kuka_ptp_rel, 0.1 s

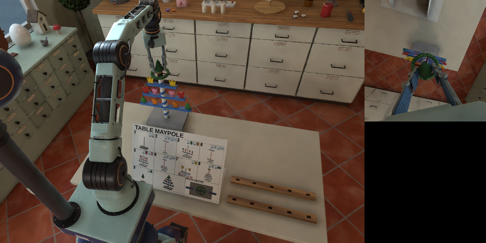R joints -10 43 -9 53 6 85 153, 645 61 368, 0 0 -100, -49 87 0, 40. Torso joints 372. Base. Camera -293 -397 1065, 64 25 -72, 29 -95 -8

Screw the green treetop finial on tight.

PTP_REL {A1 -0.04, A2 -0.02, A3 -0.05, A4 -0.07, A5 -0.11, A6 0.19, A7 0.16}
GRIP(52.2)
